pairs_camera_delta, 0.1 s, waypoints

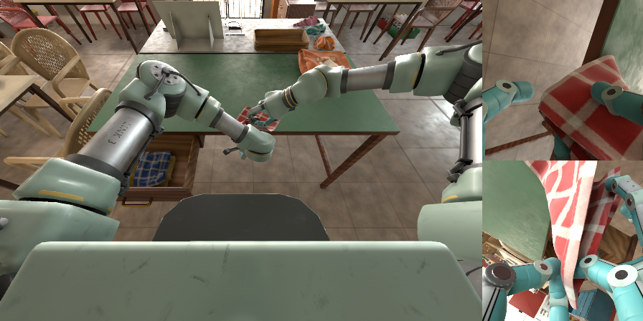R 39 -160 598, -67 17 72, -18 90 -39, 0, tips 0 -9 144, 7 6 143, -6 -1 142. L 14 -78 696, -17 -15 97, -72 -65 -23, 62, tips 0 39 147, 34 -20 147, -34 -20 147. Base. Head 0 58. Camera 1396, 0 -53 -85

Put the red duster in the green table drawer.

R: position x=+0 y=+0 z=+0 rotation rx=-0.1 ry=+0.0 rz=+0.0 grip=+27 thumb thumb_x=+0 thumb_y=+23 thumb_z=-16 index index_x=-29 index_y=-19 index_z=-26 middle middle_x=+28 middle_y=-11 middle_z=-24 | L: position x=-15 y=-10 z=+6 rotation rx=+0.1 ry=+0.0 rz=+0.0 grip=-1 thumb thumb_x=+0 thumb_y=+0 thumb_z=+0 index index_x=+0 index_y=+0 index_z=+0 middle middle_x=+1 middle_y=+0 middle_z=+0 | base forward=+0 left=+0 turn_left=+0.0 | head pan=-0.2 tilt=-0.1
